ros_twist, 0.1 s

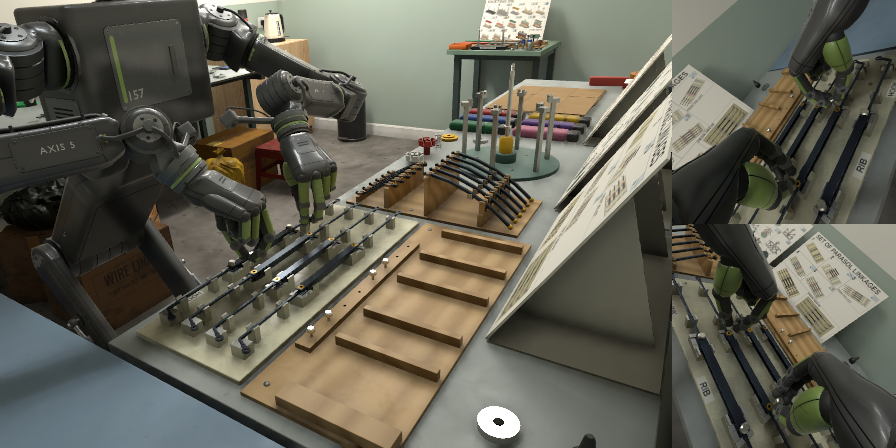R 429 -141 61, 4 3 -100, 87 50 5, 2, tips 15 38 124, 24 56 126, 6 55 125, -10 42 56, -22 42 51. L 429 6 61, 5 -3 -100, -87 49 -6, 2, tips 16 -39 124, 24 -54 126, 6 -56 125, -10 -42 56, -22 -42 51. Base. Camera 934 -618 420, -52 74 -43, 83 56 -6

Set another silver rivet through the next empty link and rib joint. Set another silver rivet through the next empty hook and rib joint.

right_twist: {linear: {x: 0.003, y: 0.006, z: -0.033}, angular: {x: 0.00, y: 0.00, z: 0.00}}
right_gripper: {position: 0.000}
right_thumb: {thumb_x: 0.000, thumb_y: 0.000, thumb_z: 0.000}
right_index: {index_x: 0.000, index_y: 0.000, index_z: 0.000}
right_middle: {middle_x: 0.000, middle_y: 0.000, middle_z: 0.000}
right_ring: {ring_x: 0.000, ring_y: 0.000, ring_z: 0.000}
right_little: {little_x: 0.000, little_y: 0.000, little_z: 0.000}
left_twist: {linear: {x: -0.003, y: 0.001, z: -0.029}, angular: {x: 0.05, y: 0.08, z: -0.08}}
left_gripper: {position: 0.000}
left_thumb: {thumb_x: 0.000, thumb_y: 0.000, thumb_z: 0.000}
left_index: {index_x: 0.000, index_y: 0.000, index_z: 0.000}
left_middle: {middle_x: 0.000, middle_y: 0.000, middle_z: 0.000}
left_ring: {ring_x: 0.000, ring_y: 0.000, ring_z: 0.000}
left_little: {little_x: 0.000, little_y: 0.000, little_z: 0.000}
cmd_vel: {linear: {x: 0.000, y: 0.000}, angular: {z: 0.00}}
